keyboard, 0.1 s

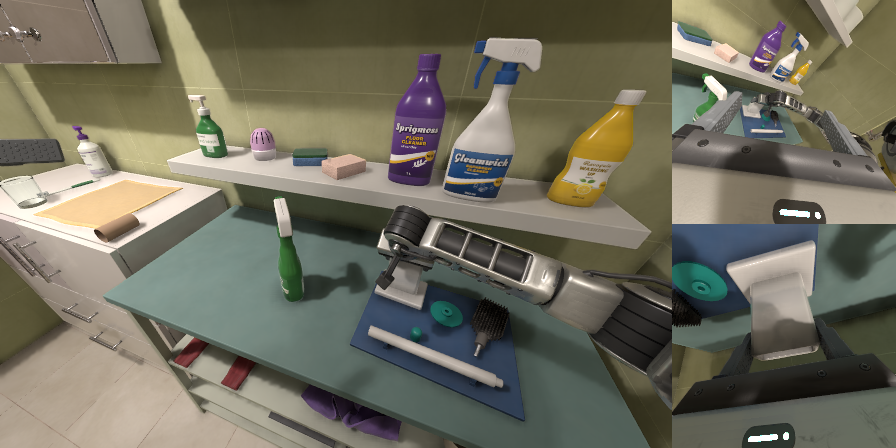R 170 391 437, 26 81 53, -90 0 44, 78. L -240 42 182, 82 11 56, 55 -40 -73, 110. Base. Camera 513, 0 55 84, 100 0 0

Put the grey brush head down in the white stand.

R> a5 r1 s4 e1 x8
